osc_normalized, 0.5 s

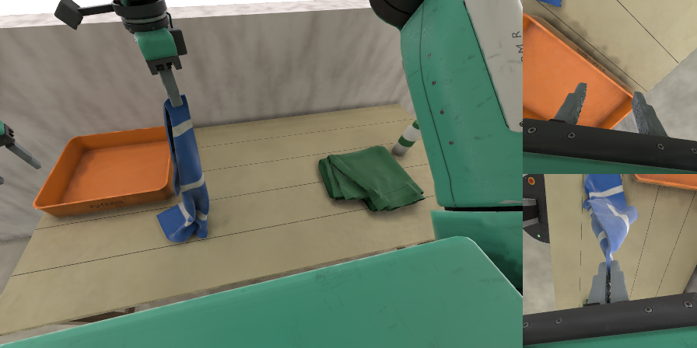R 520 80 437, 0 0 -100, 96 29 0, 3. L 527 479 300, 0 0 -100, -48 87 0, 60. Base. Head -12 52. Camera 129 -13 658, 60 -13 -79, -21 -98 0

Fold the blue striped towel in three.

[0.191, -0.355, 0.461, 0.006, -0.002, -0.239, 0.99, 0.000, 0.000, 0.000, 0.000, 0.000, 0.000, -0.10, 0.000, 0.000, 0.000, 0.000, 0.000]
